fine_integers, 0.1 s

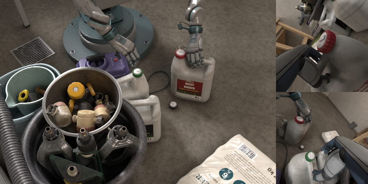R 539 -63 347, 0 0 -100, 71 71 0, 63, tips 15 8 122, 21 87 123, 4 87 123, -13 87 119, -28 88 105. L 584 255 224, 36 16 -92, -69 70 -15, 40, tips 16 -19 121, 23 -75 123, 5 -75 123, -13 -74 119, -27 -74 107. Camera 1561 -381 1410, -60 21 -77, 39 92 -5
53888,-6269,34688,-12036,-28993,-3,6339,1450,832,12200,2087,8688,12309,392,8654,12274,-1259,8690,11948,-2818,8781,10473,58445,25462,22447,-10756,25158,29,4040,1635,-1947,12117,2313,-7463,12303,458,-7510,12252,-1271,-7358,11948,-2726,-7438,10731

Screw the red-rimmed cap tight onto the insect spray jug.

53890,-6269,34738,-12037,-28992,-5,6342,1465,897,12206,2084,8689,12278,395,8658,12270,-1256,8709,11948,-2803,8715,10487,58358,25522,22292,-10770,25187,77,3994,1546,-1949,12232,2117,-7486,12315,461,-7587,12247,-1272,-7502,11948,-2769,-7726,10732
